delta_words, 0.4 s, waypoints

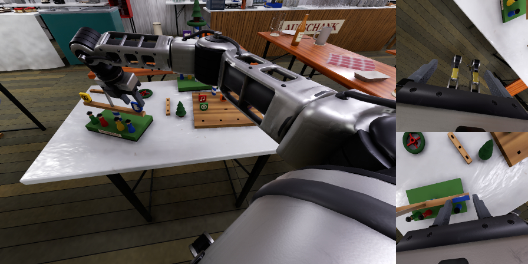R -229 297 449, 9 94 34, 96 0 -27, 49. L -306 97 120, 0 100 0, 79 0 61, 110. Base. Head -38 45. Camera 451, 0 71 71, 100 0 0

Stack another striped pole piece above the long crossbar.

R right 47 up 52 away 11 tipaway 6 ccw 9 close 4 B500500500 E501499
